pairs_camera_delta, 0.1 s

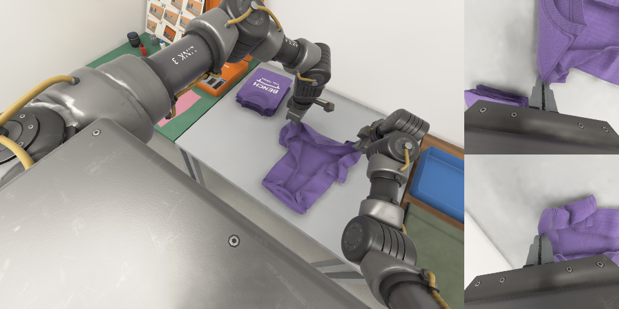R 445 -33 724, 4 17 98, -57 81 -12, 2. L 246 -129 786, 12 36 93, -59 78 -22, 2. Base. Camera 717, 0 -52 -86

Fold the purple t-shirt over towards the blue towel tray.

R: position x=+3 y=+1 z=+8 rotation rx=-0.7 ry=-0.1 rz=+0.1 grip=-2 | L: position x=+2 y=+1 z=+7 rotation rx=-0.2 ry=-0.3 rz=+0.1 grip=-2 | base forward=+0 left=+0 turn_left=+0.0
